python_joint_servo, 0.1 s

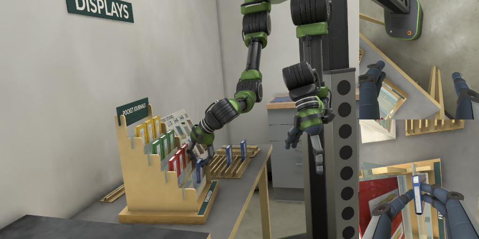R joints -52 31 60 -55 -91 -106, 519 129 138, 10 -30 -95, -86 44 -24, 10, tips 0 -15 146, 12 12 145, -12 12 146. L joints 49 -6 129 -16 -103 -145, 281 463 206, 0 -26 -97, 0 97 -26, 126, tips 0 75 145, 12 -74 147, -12 -74 147. Torso joints 662. Base. Camera 793 1304 504, -18 -97 -16, -97 20 -11
right.servo_j([-0.901, 0.546, 1.048, -0.959, -1.595, -1.847])
right.gripper.move(0.010)
right.move_thumb(0.000, -0.015, 0.146)
right.move_index(0.012, 0.012, 0.145)
right.move_middle(-0.012, 0.012, 0.146)
left.servo_j([0.858, -0.110, 2.254, -0.287, -1.796, -2.536])
left.gripper.move(0.126)
left.move_thumb(0.000, 0.075, 0.145)
left.move_index(0.012, -0.074, 0.147)
left.move_middle(-0.012, -0.074, 0.147)
torso.move(0.662)
base.move(0.000, 0.000, 0.000)

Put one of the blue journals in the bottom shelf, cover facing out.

right.servo_j([-0.901, 0.549, 1.047, -0.960, -1.603, -1.845])
right.move_thumb(0.000, -0.016, 0.146)
right.move_index(0.012, 0.013, 0.145)
right.move_middle(-0.012, 0.013, 0.146)
